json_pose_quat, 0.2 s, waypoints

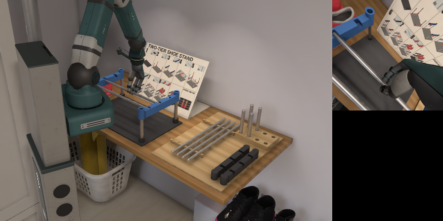R 348 241 153, -56 -23 -80, 74 31 -60, 7, tips 15 35 124, 24 58 125, 6 57 125. Base. Camera -290 -1240 929, 43 76 -48, 88 -48 2
{"arm": {"position": [0.348, 0.241, 0.153], "rotation": [0.176, -0.525, -0.789, 0.265], "gripper": 0.007, "thumb": [0.015, 0.035, 0.124], "index": [0.024, 0.058, 0.125], "middle": [0.006, 0.057, 0.125]}, "base": [0.000, 0.000, 0.000]}

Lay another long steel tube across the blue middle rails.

{"arm": {"gripper": 0.000, "thumb": [0.016, 0.043, 0.122], "index": [0.023, 0.055, 0.124], "middle": [0.006, 0.052, 0.123]}}
